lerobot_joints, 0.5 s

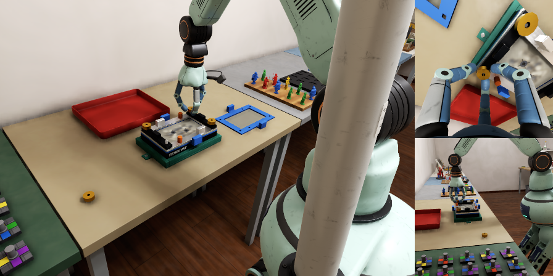R joints 10 31 102 3 38 -107, 476 -84 77, 0 0 -100, -10 100 0, 28, tips 0 -24 147, 19 12 147, -15 12 146. Torso joints 268. Base. Camera -133 478 509, 57 -61 -55, -69 -72 8
{"j1.pos": 9.7, "j2.pos": 31.4, "j3.pos": 102.3, "j4.pos": 2.5, "j5.pos": 38.1, "j6.pos": -107.2, "grip.pos": 20, "thumb_x.pos": 0.0, "thumb_y.pos": -24.1, "thumb_z.pos": 146.8, "index_x.pos": 19.0, "index_y.pos": 12.0, "index_z.pos": 146.6, "middle_x.pos": -15.0, "middle_y.pos": 12.3, "middle_z.pos": 145.6, "t1.pos": 267.9, "forward.pos": 0.0, "left.pos": 0.0, "turn_left.pos": 0.0}

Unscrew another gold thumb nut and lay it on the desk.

{"j1.pos": 9.6, "j2.pos": 31.4, "j3.pos": 102.5, "j4.pos": 2.3, "j5.pos": 37.8, "j6.pos": -38.7, "grip.pos": 22, "thumb_x.pos": 0.0, "thumb_y.pos": -23.5, "thumb_z.pos": 146.8, "index_x.pos": 19.3, "index_y.pos": 12.2, "index_z.pos": 146.6, "middle_x.pos": -20.1, "middle_y.pos": 12.2, "middle_z.pos": 146.8, "t1.pos": 267.9, "forward.pos": 0.0, "left.pos": 0.0, "turn_left.pos": 0.0}
